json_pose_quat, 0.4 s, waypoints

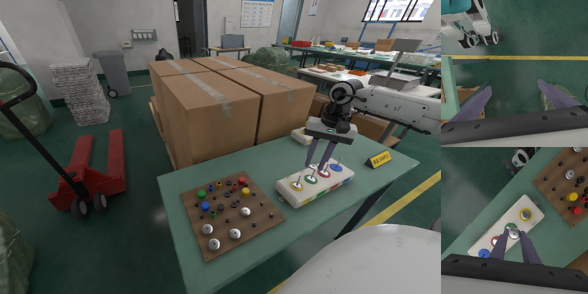R 321 -584 118, 0 1 -100, 88 47 0, 32. L 417 342 281, 0 0 -100, 0 100 0, 128. Base. Camera 141 -50 528, 66 -46 -59, -58 -82 0
{"right": {"position": [0.321, -0.584, 0.118], "rotation": [0.003, -0.513, -0.858, -0.003], "gripper": 0.032}, "left": {"position": [0.417, 0.342, 0.281], "rotation": [0.000, 0.000, 1.000, -0.001], "gripper": 0.128}, "base": [0.000, 0.000, 0.000]}

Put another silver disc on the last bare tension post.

{"right": {"position": [0.293, -0.746, 0.105], "rotation": [-0.001, -0.548, -0.836, 0.000], "gripper": 0.027}}
